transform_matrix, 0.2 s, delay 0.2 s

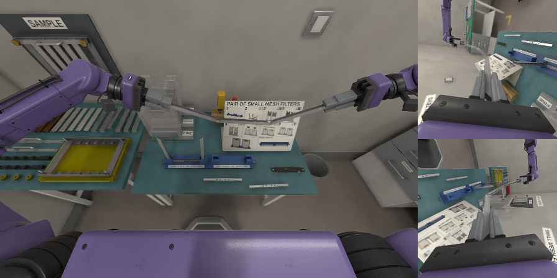R 471 -385 1143, 1 88 -48, 0 48 88, 14. L 470 135 1148, 0 -91 -42, 0 42 -91, 15. Base. Head 0 55. Camera 122 0 1449, 57 0 -82, 0 -100 0
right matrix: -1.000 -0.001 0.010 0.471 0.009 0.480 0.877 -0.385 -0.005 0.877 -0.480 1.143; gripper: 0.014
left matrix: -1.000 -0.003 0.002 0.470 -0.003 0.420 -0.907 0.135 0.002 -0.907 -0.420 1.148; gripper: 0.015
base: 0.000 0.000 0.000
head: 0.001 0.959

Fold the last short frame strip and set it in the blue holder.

right matrix: -1.000 -0.007 0.002 0.471 -0.003 0.701 0.713 -0.350 -0.006 0.713 -0.701 1.124; gripper: 0.000
left matrix: -1.000 -0.001 -0.005 0.471 0.003 0.702 -0.712 0.100 0.004 -0.712 -0.702 1.125; gripper: 0.000
head: 0.000 0.959
